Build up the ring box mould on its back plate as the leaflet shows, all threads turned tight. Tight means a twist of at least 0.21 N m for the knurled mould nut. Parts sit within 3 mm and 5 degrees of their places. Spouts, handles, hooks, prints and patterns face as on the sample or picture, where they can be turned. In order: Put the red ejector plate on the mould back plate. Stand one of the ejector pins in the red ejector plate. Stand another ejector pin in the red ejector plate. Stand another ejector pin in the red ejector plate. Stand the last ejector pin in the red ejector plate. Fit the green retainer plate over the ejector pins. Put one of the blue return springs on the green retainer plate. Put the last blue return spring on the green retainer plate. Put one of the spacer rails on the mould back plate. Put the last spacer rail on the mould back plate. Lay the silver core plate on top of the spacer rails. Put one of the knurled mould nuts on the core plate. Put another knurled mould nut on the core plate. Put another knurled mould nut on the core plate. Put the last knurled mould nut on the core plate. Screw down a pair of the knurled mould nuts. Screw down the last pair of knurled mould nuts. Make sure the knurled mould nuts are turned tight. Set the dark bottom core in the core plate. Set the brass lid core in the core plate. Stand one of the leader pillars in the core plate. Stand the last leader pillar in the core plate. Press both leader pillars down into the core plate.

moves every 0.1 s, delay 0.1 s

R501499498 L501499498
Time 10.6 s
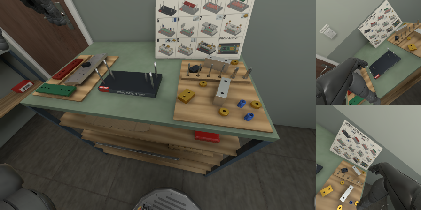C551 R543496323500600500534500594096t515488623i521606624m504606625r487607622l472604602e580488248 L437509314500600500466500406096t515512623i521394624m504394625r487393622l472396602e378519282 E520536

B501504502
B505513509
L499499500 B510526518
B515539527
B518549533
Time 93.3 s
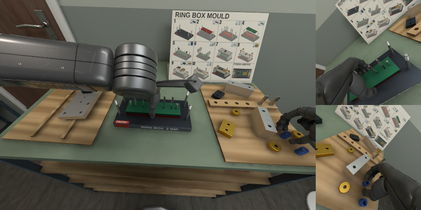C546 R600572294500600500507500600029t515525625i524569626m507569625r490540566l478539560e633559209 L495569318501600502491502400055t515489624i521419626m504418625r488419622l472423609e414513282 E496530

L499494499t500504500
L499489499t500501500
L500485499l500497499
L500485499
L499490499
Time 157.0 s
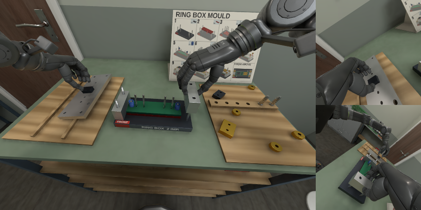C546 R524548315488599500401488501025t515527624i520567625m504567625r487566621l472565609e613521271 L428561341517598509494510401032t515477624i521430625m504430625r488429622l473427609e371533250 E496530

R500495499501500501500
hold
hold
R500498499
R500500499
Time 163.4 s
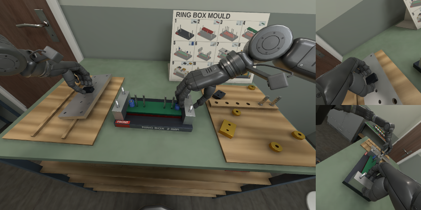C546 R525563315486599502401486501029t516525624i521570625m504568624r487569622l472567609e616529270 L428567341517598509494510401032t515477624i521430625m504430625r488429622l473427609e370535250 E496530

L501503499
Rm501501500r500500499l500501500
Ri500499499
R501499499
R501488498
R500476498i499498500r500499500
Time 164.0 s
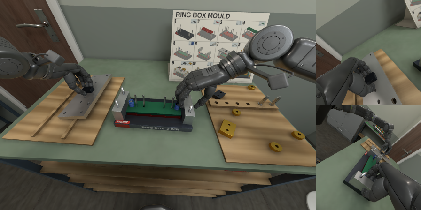C546 R525562315487599502401487501033t516524624i521572625m505571625r487570621l472568609e616528270 L428568341517598509494510401032t515477624i521430625m504430625r488429622l473427609e370535250 E496530

R500468499e495485500
R500469499t500499500i500499500m499500500r500502500l500505500
R500480499i501500500
hold
Ri500501501m500500501
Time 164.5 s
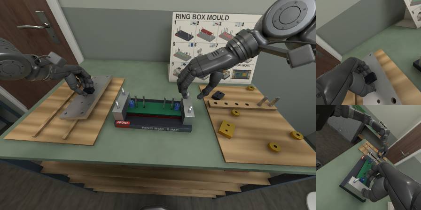C546 R525552316487599502401487501032t516523624i521570625m504570625r487571621l472573609e614524271 L428569341517598509494510401031t515476624i521430625m504430625r488429622l473427609e370536250 E496530

R501499499r501500500
hold
Rt499500500
Lt500498500i500503500m500503500r500503500l500503500
Lt500496500i500505500m500505500r500505500l500505500
Li500505500m500505500r500505500
Lt500496500i500505500m500505500r500505500l500505500
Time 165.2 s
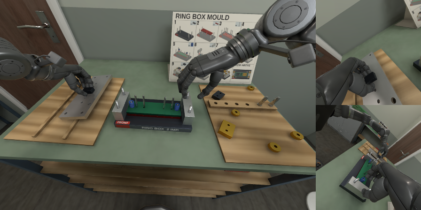C546 R525552316487599502401487501033t515523624i521571626m504570625r488571621l472573609e614524271 L428569341517598509494510401026t515474624i521433626m504433625r488432622l473431609e370536250 E496530

Lt500496500i499500500m500499500r500505500l500505500
Li500499500m500499500r500505500l500505500
Lt500496500r500505500l500505500
Lt500496499i500505499m500503499r500503500l500502500
Lt501484495i499512497m500507498
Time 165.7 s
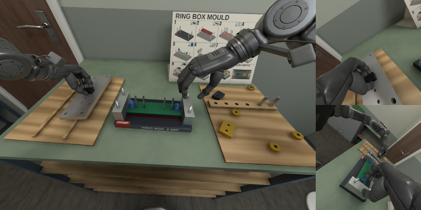C546 R525552316487599502401487501033t515523624i521571626m504570625r488571621l472573609e614524271 L428569341517598509494510401022t515470624i521433626m504433626r488440622l473438609e370536250 E496530

Lt503474490i499517495m500510497
Lt503471487i499518494m500510496
Lt504470488i500518494r500501500l500501500
Li500519494m501510497
hold
Lm501511496
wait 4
L502499500
hold
hold
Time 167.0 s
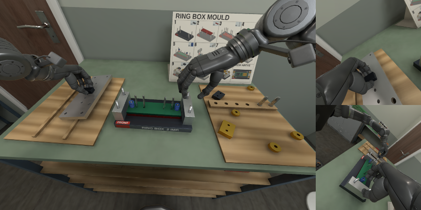C546 R525552316487599502401487501033t515523624i521571626m504570625r488571621l472573609e615524271 L428569342517598509494510401018t516468624i522435626m504434626r488441622l473439609e370536250 E496530

L501499499
hold
Rt500499500i500502500m500501500
Rt500492502i501510502m500506501r500495498l501499500
Rt500480502i502521502m500518502r500482487l503486496
Rt500471500i502529499m501528501r502471467l507469480
Rt501473497m502529499r502474454l506468462
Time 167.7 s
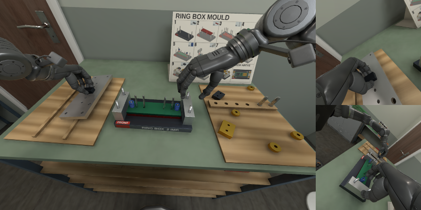C546 R525552316487599502401487501070t515504626i523592628m504587628r488552607l474557604e614524271 L428569341517598509494510401018t516468624i522435626m504434626r488441622l473439609e370536250 E496530

Ri501514497r502488461l505482458
Rm501509498r501498478l501496472
Rl500500490
Rr500500498l500500498
R507500500t500505502i500494501m500495500r500500499l500500497 L500498499
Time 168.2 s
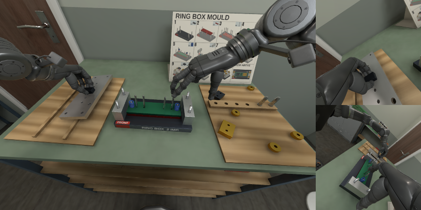C546 R525552316487599502401487501096t515488623i523605625m506606625r490540567l479538563e614524271 L428569341517598509494510401018t516468624i522435626m504434626r488441622l473439609e370536250 E496530

R518501501500500499500t500511502i500489501m500489500 L500497499
R533502502500501497500t500511501i500489500m500488500 L500495499
R545503502500502496500t499512500m500488500 L501492499
R554504502499502496500t499510500i500494499m500488500e517510479 L501489499
R557505502499502496500t500511500i500489500m500488500e516509479 L501486499
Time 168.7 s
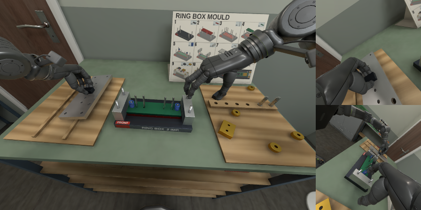C546 R540553316491600502400491502075t515502625i523591625m506592625r490540566l479539560e621528263 L428569341517598508494509401018t515468624i522435626m504434626r488441622l473439609e370535250 E496530

R558505503499502495500t500512500i500488500m500488500e513509482 L501481499
R557505503500502495500t500510500i500489500m500489500e511507483 L501474499
R553513502499502495500t500509500i500496500m500495500 L504467497
R545523502499501496500t500502500i500495500m500496500 L508463496
R531531501t500503500 L514466494501503500500e506486506
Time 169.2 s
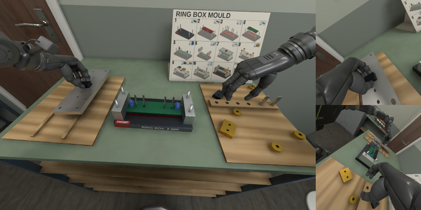C546 R567557318498600500400498506045t515517625i523577626m506576625r490540566l479539560e627533254 L429558340517598509494510401018t515468624i522435626m504434626r488441622l473439609e372531251 E496530

R516532501i500498500 L516476494501508500500e505489505
R505523500t501510498i500495499m500494499r500501498l500501498 L515485494501513501500
R500511499501501499500t500503500i500498500m500499500r500500499l500501500 L515488494502516501500
Rt500499500i501500500m500501500 L516491493502516501500
Rr500500501l500500501 L520491491502516501500
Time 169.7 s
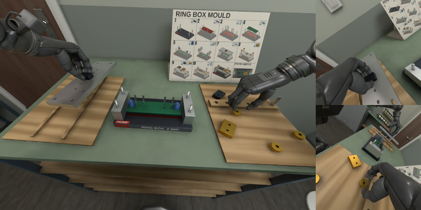C546 R574569318500600500400500507035t515523624i523572625m506572625r490540565l479539559e629536251 L436550338517598507476512404018t515468624i522435626m504434626r488441622l473439609e373529253 E496530

L523491490501517501500
Ri500501500 L525491490501517501500
L525491491502517501500
L525490491502516501500e507498510
L525490490502516500500e509495511
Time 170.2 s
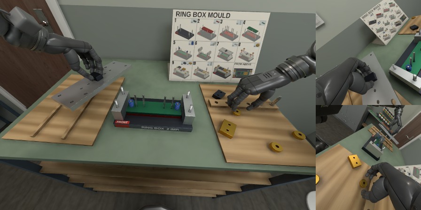C546 R574568318500600500400500507040t515519624i524574625m506575625r490540566l478539560e629536251 L448547334517598505449513415018t515468624i522435626m504434626r488441622l473439609e376528257 E496530

L525490490501516501500
L525491490501517501500
L525491490502517501500
L525491490502517501500
L525490490502516501500
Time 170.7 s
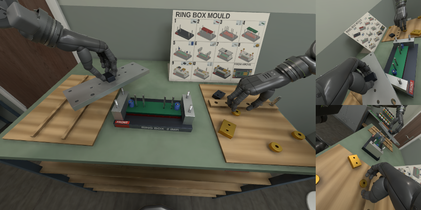C546 R574569318500600500400500507040t515519624i524574625m506575625r490540566l478539560e629536251 L461545329516599503427514433018t515468624i522435626m504434626r488441622l473439609e381528264 E496530

L525490490501516501500
L524491490501516501500
L524491490502517500500e516497515
L525491490502517501500e517497515
L525490490502516501500e519497516
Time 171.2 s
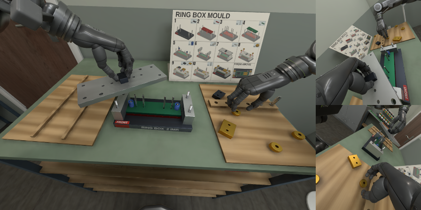C546 R574569318500600500400500507040t515519624i524574625m506575625r490540566l478539560e629536251 L475542325514599501410513459018t515468624i522435626m504434626r488441622l473439609e389526271 E496530

L525490490501516501500e520498516
L523490490501516501500e521496515
L523490490502517501500e522497515
L520492491502517501500t505471487i498519493e522500515
L516494493502516501500e521502514
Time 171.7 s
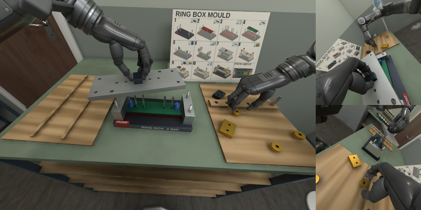C546 R574568318500600500400500507040t515519624i524574625m506575625r490540566l478539560e628536251 L486539320512599500402512484018t515468624i522435626m504434626r488441622l473439609e399525279 E496530

L514495494501515501500e520501512
L515497493501513501500e519498510
L516501492501509500500e515499508
L514506493e508503505
L508510495e504506504
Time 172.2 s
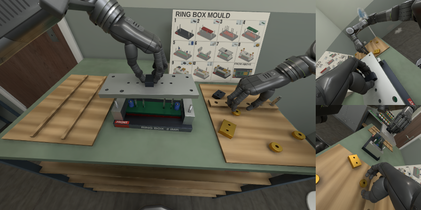C546 R573569318500600500400500507040t515519624i524574625m506575625r490540566l478539560e628536251 L494541318511599499401511506018t517468624i522435626m504435626r488441622l473439609e406526283 E496530

L503510497500500500500e500508502
L500505499e500504501
Lt502471487m500509496e501502501
hold
L499495498
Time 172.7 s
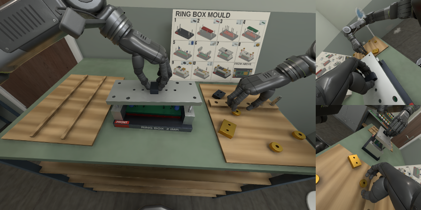C546 R573568318500600500400500507040t515519624i524574625m506575625r490540566l478539560e628536251 L496545317511599499401511506018t517468624i521435626m504435626r488441622l473439609e406528284 E496530

hold
hold
hold
L498496498
R498498499 L497496498
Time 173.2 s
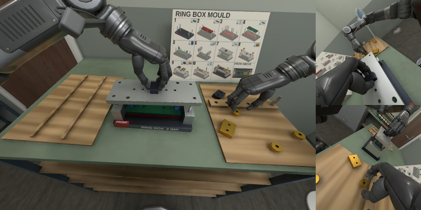C546 R573568318500600500400500507040t515519624i524574625m506575625r490540566l478539560e628536251 L496545317511599499401511506018t516468624i521435626m504435626r488441622l473439609e406528284 E496530

hold
L498495498
hold
hold
L499498499500502500500t502471488
L499500499500503500500
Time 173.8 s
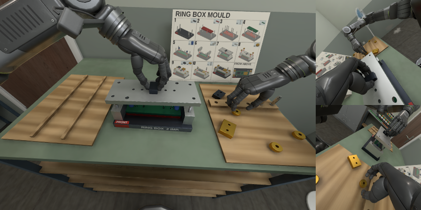C546 R573568318500600500400500507040t515519624i524574625m506575625r490540566l478539560e628536251 L495545317511599499401511507018t516468624i521435626m504435626r488441622l473439609e406529284 E496530

L500499499500503500500
hold
hold
hold
L499496498500499501500
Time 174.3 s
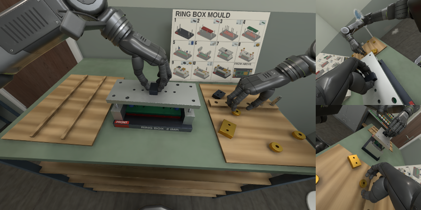C546 R573568318500600500400500507040t515519624i524574625m506575625r490540566l478539560e628536251 L495546317510599499401510510018t516468624i521435626m504435626r488441622l473439609e406529284 E496530

L499496498500498501500
hold
L499496499
L499497499
L499498499
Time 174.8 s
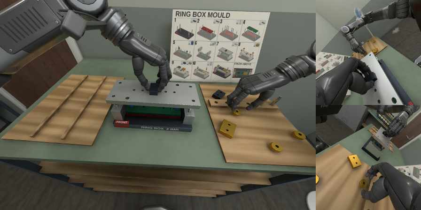C546 R573568318500600500400500507040t515519624i524574625m506575625r490540566l478539560e628536251 L495546317509600499401509508018t516468624i521435626m504435626r488441622l473439609e406529284 E496530

L499499499
L499499499
L499499498
L499499498
hold
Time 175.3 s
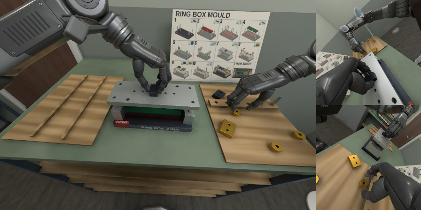C546 R573568318500600500400500507040t515519624i524574625m506575625r490540566l478539560e628536251 L495548317509600499401509508018t516468624i521435626m504435626r488441622l473439609e406530284 E496530

hold
hold
L499499498e499499499
L499503498e498501499
L499506498t501471488m501510496e499503500
L499506499e500505501
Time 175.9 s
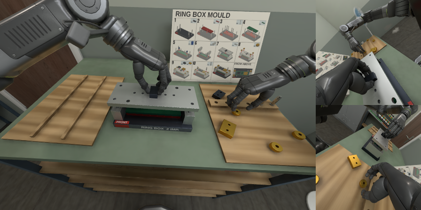C546 R573568318500600500400500507040t515519624i524574625m506575625r490540566l478539560e628536251 L495550317509600499401509508018t516468624i521435626m504435626r488441622l473439609e405531284 E496530

L499502499e499503500
Le500502500
hold
hold
L499496499
L499494498501500500500
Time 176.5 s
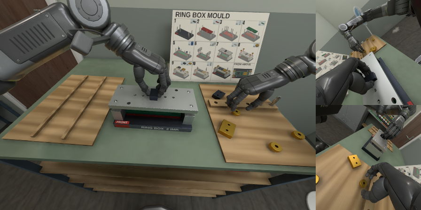C546 R573569318500600500400500507040t515519624i524574625m506575625r490540566l478539560e628536252 L495552317510600499401510508018t515468624i521435626m505435626r488441622l473439609e405531284 E496530

L499493498
hold
R499498498
hold
hold
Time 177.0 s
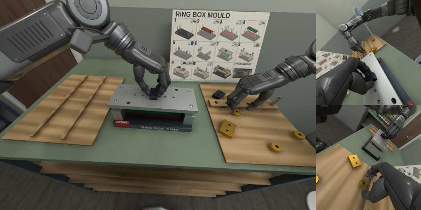C546 R573568318500600500400500507040t515519624i524574625m506575625r490540566l478539560e628536251 L495551317509600500401509508018t515468624i521435626m505435626r488441622l473439609e405531284 E496530

hold
L499498499
L499501499
hold
hold
hold
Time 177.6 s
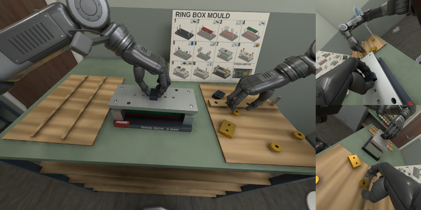C546 R573569318500600500400500507040t515519624i524574625m506575625r490540566l478539560e628536251 L495552317510600500401510508018t515468624i521435626m505435626r488441622l473439609e405532284 E496530

L499496499
L499494499500499499500
L499493499
L499493498500500499500t503471488
hold
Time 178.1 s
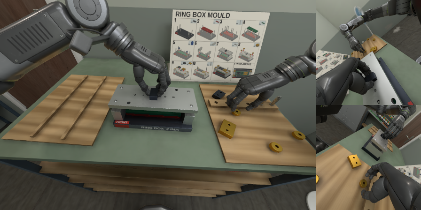C546 R573569318500600500400500507040t515519624i524574625m506575625r490540566l478539560e628536251 L495551317510599499401510507018t515468624i522435626m505435626r488441622l473439609e405531284 E496530

L499495498
hold
L499497499
L499500499
L499501498
hold
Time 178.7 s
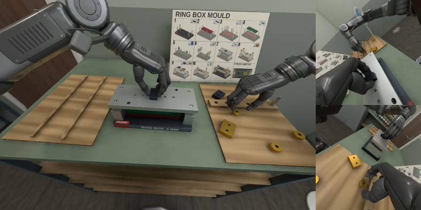C546 R573569318500600500400500507040t515519624i524574625m506575625r490540566l478539560e628536251 L495552317510599500401510507018t515468624i522435626m505435626r488441622l473439609e404532284 E496530

hold
L498496498
L498493498500499500500
hold
hold
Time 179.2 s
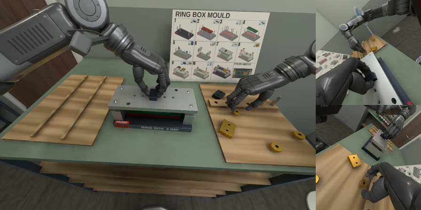C546 R573569318500600500400500507040t515519624i524574625m506575625r490540566l478539560e628536251 L495551317510599499401510506018t515468624i522435626m505435626r488441622l473439609e404532283 E496530

hold
hold
L499498499
L499501499
hold
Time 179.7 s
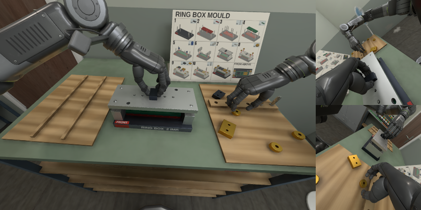C546 R573569318500600500400500507040t515519624i524574625m506575625r490540566l478539560e628536251 L495552317510599500401510506018t515468624i522435626m505435626r488441622l473439609e404532284 E496530

hold
hold
L499496499
L499493498
Le500496499
L499493498
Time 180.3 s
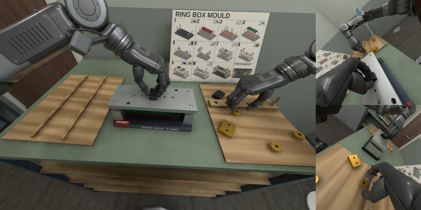C546 R573569318500600500400500507040t515519624i524574625m506575625r490540566l478539560e628536251 L495551317510599499401510506018t515468624i522435626m505435626r488441622l473439609e404531283 E496530

hold
hold
hold
hold
L500499498
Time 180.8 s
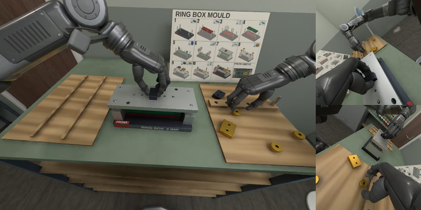C546 R573568318500600500400500507040t515519624i524574625m506575625r490540566l478539560e628536251 L495551317510599499401510506018t515468624i522435626m505435626r488441622l473439609e404531283 E496530

L500501499
L499501499
hold
hold
hold
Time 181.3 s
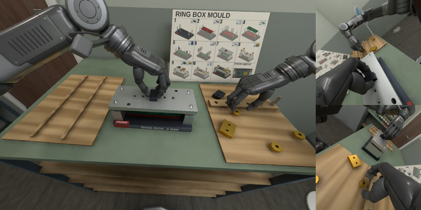C546 R573568318500600500400500507040t515519624i524574625m506575625r490540566l478539560e628536251 L495553317510599499401510506018t515468624i522435626m505435626r488441622l473439609e404532283 E496530

L499500498
L499504498
L499506499
L499504499
hold
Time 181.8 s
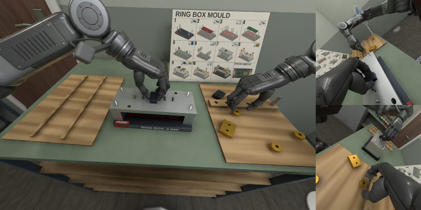C546 R573568318500600500400500507040t515519624i524574625m506575625r490540566l478539560e628536251 L495555317511599500401511506018t515468624i522435626m505435626r488441622l473439609e403534284 E496530

L499500498
hold
Lt504472488m499510496
hold
L499496499
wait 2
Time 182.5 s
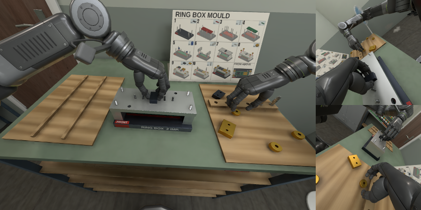C546 R573569318500600500400500507040t515519624i524574625m506575625r490540566l478539560e628536251 L495555317510599499401510506018t515468624i521435626m504435626r488441622l473439609e404534284 E496530

hold
L499496499500500500500
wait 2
L499496498
hold
L499496499
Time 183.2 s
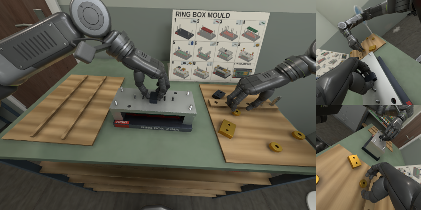C546 R573568318500600500400500507040t515519624i524574625m506575625r490540566l478539560e628536251 L495555317510600499401510506018t515468624i521435626m504435626r488441622l473439609e404534284 E496530

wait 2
R498505498 Lt503477491i499516494m501508496
R496511498 L499499498t501491498i500506499m500503499
R497513498 Lt500501500i500499500m500499500
R498510499 Lt500501500r500498500l500498500
L499499499t500501500i500498500m500498500r500497500l500497500
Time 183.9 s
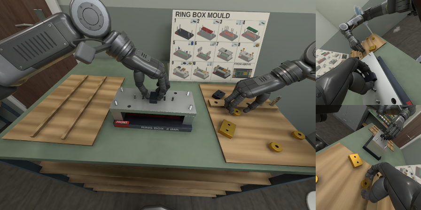C546 R572573318500600500400500507040t515519624i524574625m506575625r490540566l478539560e629538251 L495555317510599499401510506021t515470624i522434626m504434626r488441622l473439609e404534284 E496530

R499501499 Lt500501500i500498500m500498500r500496500l500497500
R499498499500500500500 Lt500505500i500495500m500495500r500494500l500494500
Lt500506499i500497499m500497499r500491500l500492500
Lt500504500m500499500r500493500l500493500
L499498499i500501499
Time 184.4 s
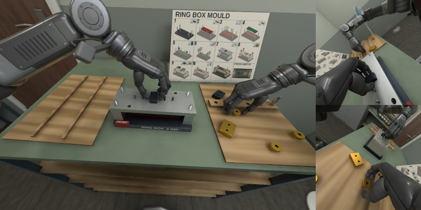C546 R572574318500600500400500507040t515519624i524574625m506575625r490540566l478539560e629538251 L495555317510599499401510506029t515474624i522430626m504429625r488433622l472431609e404534284 E496530

L498493499m500501500
L499486498
L499480498t500502500
L499479498t500501500
L499486499t500499500
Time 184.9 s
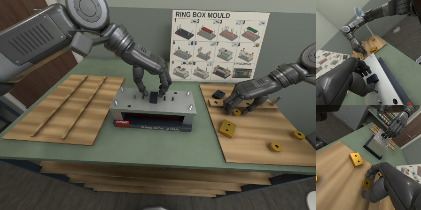C546 R572574318500600500400500507040t515519624i524574625m506575625r490540566l478539560e629538251 L495550317510599499401510506031t515476624i522431625m504430625r488430622l472428609e405531284 E496530

L499494499t500499500
L499498499
hold
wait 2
Rt500504500i500496500m500497500
Rt500509500i500491500m500491500
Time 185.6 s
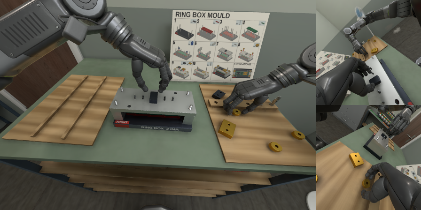C546 R572574318500600500400500507039t515520624i524574625m506574625r490540566l478539560e629538251 L495548317510599499401510506030t515476624i522431625m504430625r488430622l472428609e405530284 E496530

Rt500512500i500488500m500488500
Rt500502500i500499500m500499500
Rt500506499i499497499m500498499r500500499l501500499
Rt501509497i499496498m500498498r500500497l501500497
Rt501512497i499493498m500494498
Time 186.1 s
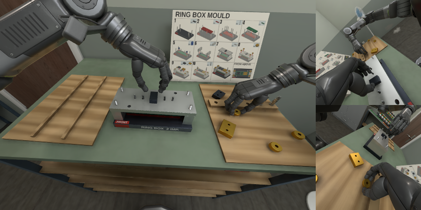C546 R572574318500600500400500507023t515528624i524567625m506567625r490540566l479539559e629538251 L495548317510599499401510506030t515476624i522431625m504430625r488430622l472428609e405530284 E496530

Rr500500497
Rr500500497l500500498
Ri499494499l500500498
Rr500500497l500500498
Rr500500497l500501498
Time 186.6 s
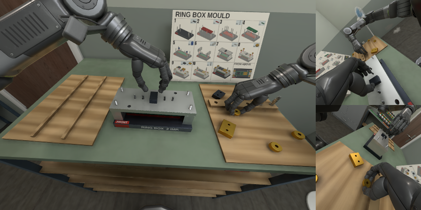C546 R572574318500600500400500507021t515529624i524566625m506565624r491540561l479540555e629538251 L495548317510599499401510506030t515476624i522431625m504430625r488430622l472428609e405530284 E496530

Lt500502500i500498501
Rr499501497l500501498 Lt500510502i500488503m500493501r500506497l500502500
Lt500523502i501475502m501481502r501520484l503516494
Lt500531499i502472499m502470500r502529464l507531477
Rr500501499l500501498 Lt500526497i502476497m502471499r502521455l507530459
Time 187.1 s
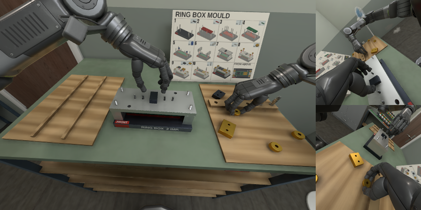C546 R572574318500600500400500507021t515529624i524565625m506565624r490541557l478541552e629538251 L495548317510599499401510506071t515496626i523407627m504413627r489451605l476446602e405530284 E496530

Lt500516497m502481498r501510464l503515459
Lr501501480
Rr500502499 Ll500499492
Lt500498501i500501501r500499497l500499497
R499492499 L492498499501498500500t500490502i500507501m500506500
